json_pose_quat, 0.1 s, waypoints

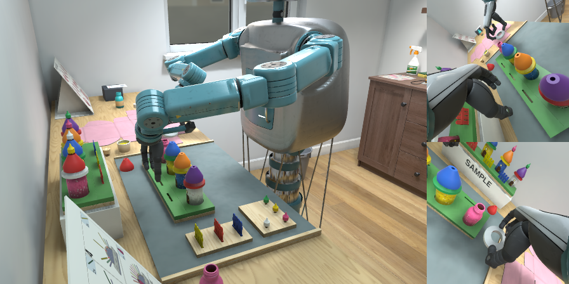R 451 -82 107, 0 0 -100, 100 0 0, 32, tips 15 15 110, 16 78 111, 6 45 64. L 587 228 125, 0 0 -100, 0 100 0, 60, tips 16 -9 125, 21 -84 126, 4 -84 126. Base. Camera 753 1012 520, -37 -85 -37, -92 40 -1
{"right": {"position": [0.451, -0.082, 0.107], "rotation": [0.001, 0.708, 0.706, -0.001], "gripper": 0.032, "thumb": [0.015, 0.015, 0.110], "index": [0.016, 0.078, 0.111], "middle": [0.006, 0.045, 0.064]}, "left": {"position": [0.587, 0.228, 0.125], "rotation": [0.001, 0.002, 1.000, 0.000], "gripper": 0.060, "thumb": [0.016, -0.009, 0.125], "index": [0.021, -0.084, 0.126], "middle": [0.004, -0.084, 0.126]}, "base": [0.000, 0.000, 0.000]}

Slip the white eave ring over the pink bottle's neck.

{"right": {"position": [0.489, -0.016, 0.138], "rotation": [0.004, 0.709, 0.705, -0.001], "gripper": 0.016, "thumb": [0.016, 0.021, 0.110], "index": [0.016, 0.073, 0.110]}, "left": {"position": [0.586, 0.227, 0.126], "rotation": [0.002, 0.009, 1.000, 0.001]}}
